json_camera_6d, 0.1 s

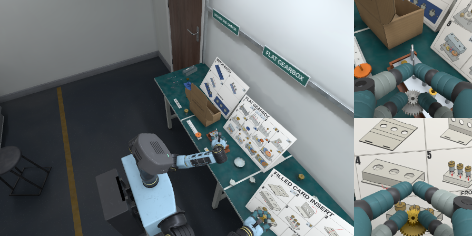R 424 476 1016, 79 -24 56, 57 62 -54, 0, tips 19 -8 130, 19 7 131, -19 13 131, -19 -14 131. L 259 131 1346, 13 -32 94, 99 7 -11, 0, tips 19 7 131, 19 -7 131, -19 -14 131, -19 13 131. Base. Camera 1259, -4 -64 -76
{"right": {"position": [0.424, 0.476, 1.016], "rotation": [0.219, -0.751, -0.623, 0.572, 0.616, -0.542], "gripper": 0.000, "thumb": [0.019, -0.008, 0.130], "index": [0.019, 0.007, 0.131], "middle": [-0.019, 0.013, 0.131], "ring": [-0.019, -0.014, 0.131]}, "left": {"position": [0.259, 0.131, 1.346], "rotation": [0.029, -0.943, -0.330, 0.992, 0.069, -0.109], "gripper": 0.000, "thumb": [0.019, 0.007, 0.131], "index": [0.019, -0.007, 0.131], "middle": [-0.019, -0.014, 0.131], "ring": [-0.019, 0.013, 0.131]}, "base": [0.000, 0.000, 0.000]}

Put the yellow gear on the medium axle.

{"right": {"position": [0.424, 0.476, 1.016], "rotation": [0.218, -0.752, -0.623, 0.572, 0.615, -0.542], "gripper": 0.000, "thumb": [0.019, -0.008, 0.130], "index": [0.019, 0.007, 0.130], "middle": [-0.019, 0.010, 0.130], "ring": [-0.019, -0.011, 0.131]}, "left": {"position": [0.261, 0.126, 1.351], "rotation": [0.031, -0.943, -0.330, 0.992, 0.070, -0.109], "gripper": 0.000, "thumb": [0.019, 0.006, 0.131], "index": [0.019, -0.004, 0.131], "middle": [-0.019, -0.011, 0.131], "ring": [-0.019, 0.010, 0.131]}, "base": [0.000, 0.000, 0.000]}
